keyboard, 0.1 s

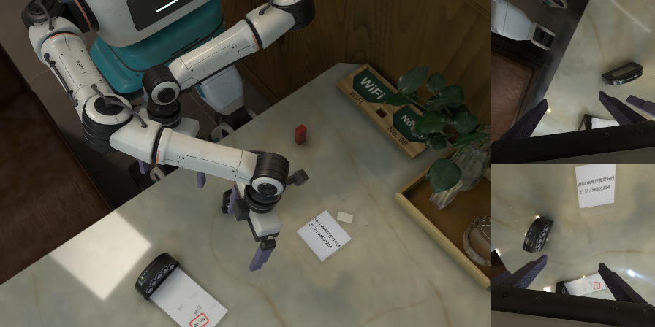R -73 1123 423, -24 97 -9, 33 0 -94, 128. L -235 1105 570, -7 97 -25, 96 -1 -30, 128. Base. Camera 1216, -6 88 47, 100 6 0

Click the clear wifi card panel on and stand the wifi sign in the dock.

B 7 0 1.9
